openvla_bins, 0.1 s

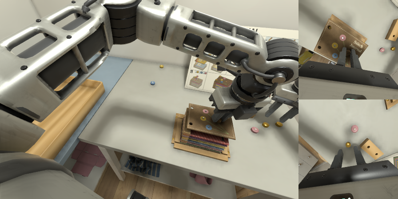R 458 60 469, 0 70 72, -83 -40 39, 34. L 213 54 394, -1 56 83, 100 -5 5, 14. Base. Head 25 46. Camera 442, 0 -70 -72

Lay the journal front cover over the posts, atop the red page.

128 128 128 128 128 128 79 128 130 130 128 128 128 1 128 128 128 128 128
